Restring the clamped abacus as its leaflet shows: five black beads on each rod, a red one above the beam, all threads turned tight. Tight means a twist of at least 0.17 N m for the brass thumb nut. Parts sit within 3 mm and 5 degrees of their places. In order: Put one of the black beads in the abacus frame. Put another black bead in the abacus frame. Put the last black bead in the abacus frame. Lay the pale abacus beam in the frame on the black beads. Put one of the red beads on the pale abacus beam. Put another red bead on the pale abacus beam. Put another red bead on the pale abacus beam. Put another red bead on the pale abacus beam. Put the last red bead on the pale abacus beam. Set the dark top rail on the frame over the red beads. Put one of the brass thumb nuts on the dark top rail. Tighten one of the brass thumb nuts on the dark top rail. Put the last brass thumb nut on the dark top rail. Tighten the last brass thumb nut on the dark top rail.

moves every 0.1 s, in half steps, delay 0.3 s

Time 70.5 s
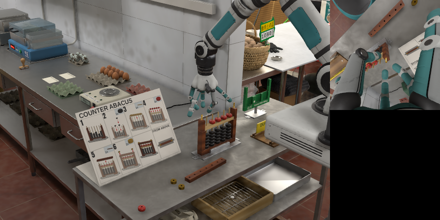C525 R539690665500600500438500578041t500472646i612463629m516523646r483523646l387464629e592557613

R446538419
R446536419
R448536420
R448538420
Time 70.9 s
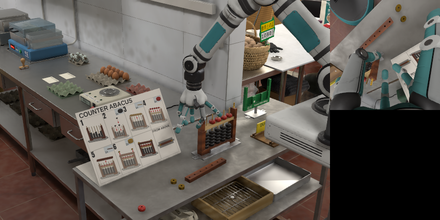C525 R527699647500600500438500578041t500472646i612463629m516523646r483523646l387464629e583560608

R445538420
R446538419
R446536419
R448536420
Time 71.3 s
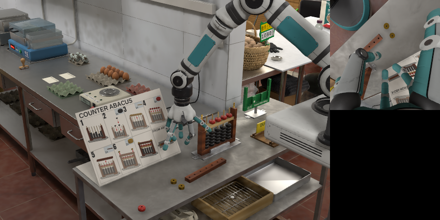C525 R514707630500600500438500578041t500472646i612463629m516523646r483523646l387464629e573566601

R448538420
R446538419
R446536419
R446536419
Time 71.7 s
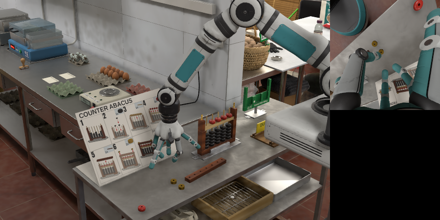C525 R502716612500600500438500578041t500472646i612463629m516523646r483523646l387464629e564574593

R447538421
R448542422
R454542429
R464540445
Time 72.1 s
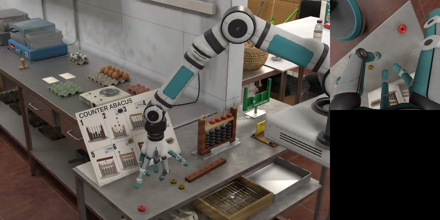C525 R490724594500600500438500578041t500472646i612463629m516523646r483523646l387464629e556584583

R478534464
R491518484
hold
hold
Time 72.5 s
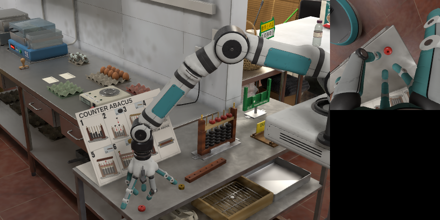C525 R480734579500600500438500578041t500472646i612463629m516523646r483523646l387464629e550597575

hold
R503516499
R503536499t500501500m500499500r501499500
R503544499t500505500m498496500r503496500
